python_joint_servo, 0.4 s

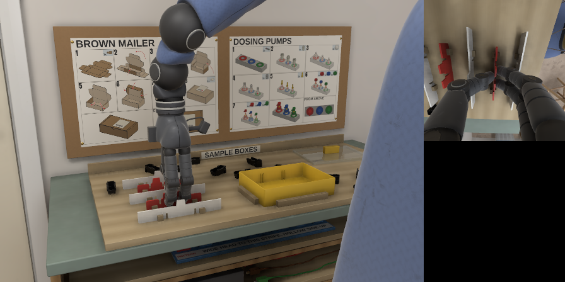R joints 132 -1 -123 108 -46 31 22, 626 171 45, -1 0 -100, -100 7 1, 0, tips 0 -11 178, 15 11 179, -15 11 179. Torso joints 482. Base. Camera -125 426 364, 88 -41 -25, -42 -91 -1
arm.servo_j([2.303, -0.019, -2.148, 1.877, -0.794, 0.545, 0.389])
arm.gripper.move(0.000)
arm.move_thumb(0.000, -0.011, 0.178)
arm.move_index(0.015, 0.011, 0.179)
arm.move_middle(-0.015, 0.011, 0.179)
torso.move(0.482)
base.move(0.000, 0.000, 0.000)

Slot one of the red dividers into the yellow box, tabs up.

arm.servo_j([2.313, -0.015, -2.142, 1.874, -0.800, 0.558, 0.385])
arm.move_thumb(0.000, 0.016, 0.162)
arm.move_index(0.015, -0.009, 0.168)
arm.move_middle(-0.015, -0.009, 0.168)
